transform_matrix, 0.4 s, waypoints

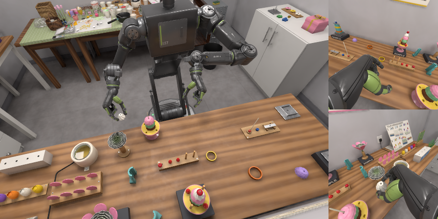R 454 -372 186, 57 35 -75, 52 -85 0, 20, tips 16 21 124, 15 68 125, 6 44 65, -10 42 58, -21 41 52. L 460 -15 184, 35 -62 -71, -87 -50 0, 39, tips 15 -10 125, 15 -84 125, 7 -43 74, -10 -40 66, -21 -40 59. Base. Camera 968 -242 820, -61 11 -79, 24 97 -6
right matrix: 0.638 0.521 0.567 0.454 0.390 -0.854 0.346 -0.372 0.664 0.000 -0.748 0.186; gripper: 0.020; thumb: 0.016 0.021 0.124; index: 0.015 0.068 0.125; middle: 0.006 0.044 0.065; ring: -0.010 0.042 0.058; little: -0.021 0.041 0.052
left matrix: 0.352 -0.869 0.349 0.460 -0.612 -0.496 -0.616 -0.015 0.708 0.003 -0.707 0.184; gripper: 0.039; thumb: 0.015 -0.010 0.125; index: 0.015 -0.084 0.125; middle: 0.007 -0.043 0.074; ring: -0.010 -0.040 0.066; little: -0.021 -0.040 0.059
base: 0.000 0.000 0.000

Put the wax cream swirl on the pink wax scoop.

right matrix: 0.382 0.864 0.329 0.468 0.645 -0.504 0.575 -0.271 0.662 -0.008 -0.749 0.236; gripper: 0.005; thumb: 0.015 0.028 0.123; index: 0.016 0.061 0.125; middle: 0.006 0.044 0.066; ring: -0.011 0.042 0.058; little: -0.021 0.040 0.053
left middle: 0.007 -0.044 0.073; little: -0.021 -0.040 0.060
